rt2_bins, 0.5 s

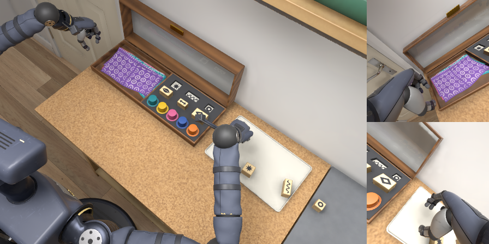R 579 -356 93, 0 0 -100, 100 -6 0, 48, tips 15 15 124, 24 78 125, 6 79 125, -10 41 66, -21 39 60. L 589 273 168, -1 -9 -100, -100 9 0, 19, tips 15 -23 124, 15 -70 126, 6 -43 74, -10 -41 66, -21 -39 60. Base. Camera 55 -492 1081, 43 27 -86, 57 -82 2

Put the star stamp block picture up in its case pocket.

0 108 60 116 128 127 131 126 128 128 128 128 128 128 128 128 128 128 128 128 128 128 128 128 128 128 128 128 128 206 128 128 128 128 128 128 128 128 128 128 128 128 128 128 128 128 128 128
